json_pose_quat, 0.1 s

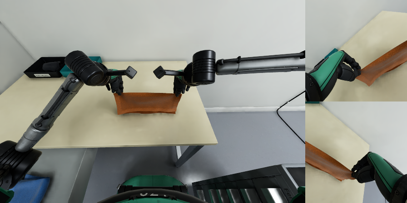R 466 -104 955, 3 0 -100, 100 -1 3, 0, tips 14 35 125, 22 49 125, 1 50 126, -12 47 122, -27 49 109. L 469 144 955, 5 0 -100, -100 0 -5, 0, tips 16 -37 124, 22 -51 126, 7 -49 125, -12 -47 122, -28 -49 110. Base. Head 0 44. Camera 133 0 1296, 63 0 -78, 0 -100 0
{"right": {"position": [0.466, -0.104, 0.955], "rotation": [0.013, 0.710, 0.704, 0.012], "gripper": 0.000, "thumb": [0.014, 0.035, 0.125], "index": [0.022, 0.049, 0.125], "middle": [0.001, 0.050, 0.126], "ring": [-0.012, 0.047, 0.122], "little": [-0.027, 0.049, 0.109]}, "left": {"position": [0.469, 0.144, 0.955], "rotation": [0.019, -0.707, 0.707, -0.016], "gripper": 0.000, "thumb": [0.016, -0.037, 0.124], "index": [0.022, -0.051, 0.126], "middle": [0.007, -0.049, 0.125], "ring": [-0.012, -0.047, 0.122], "little": [-0.028, -0.049, 0.110]}, "base": [0.000, 0.000, 0.000], "head": [0.002, 0.768]}

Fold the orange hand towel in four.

{"right": {"position": [0.478, -0.105, 0.935], "rotation": [0.003, 0.710, 0.704, 0.002], "thumb": [0.021, 0.079, 0.100], "index": [0.017, 0.024, 0.112], "middle": [0.005, 0.038, 0.119]}, "left": {"position": [0.482, 0.144, 0.936], "rotation": [0.010, -0.707, 0.707, -0.006], "thumb": [0.021, -0.078, 0.101], "index": [0.019, -0.028, 0.114], "middle": [0.005, -0.037, 0.119], "ring": [-0.012, -0.048, 0.122], "little": [-0.028, -0.050, 0.110]}, "head": [0.000, 0.768]}
